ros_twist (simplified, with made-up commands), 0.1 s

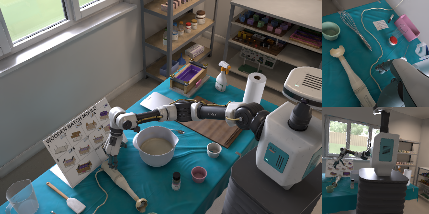R 409 -579 217, -23 -9 -97, 87 43 -24, 96, tips 15 -12 123, 23 106 124, 6 106 125, -10 40 66, -21 39 59. Base. Camera 884 313 1434, -47 -57 -67, -77 63 0

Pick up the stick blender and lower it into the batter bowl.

twist: {linear: {x: 0.000, y: 0.000, z: 0.000}, angular: {x: 0.00, y: 0.00, z: 0.00}}
gripper: {position: 0.096}
thumb: {thumb_x: 0.000, thumb_y: 0.000, thumb_z: 0.000}
index: {index_x: 0.000, index_y: 0.000, index_z: 0.000}
middle: {middle_x: 0.000, middle_y: 0.000, middle_z: 0.000}
ring: {ring_x: 0.000, ring_y: 0.000, ring_z: 0.000}
little: {little_x: 0.000, little_y: 0.000, little_z: 0.000}
cmd_vel: {linear: {x: 0.121, y: -0.017}, angular: {z: -0.09}}
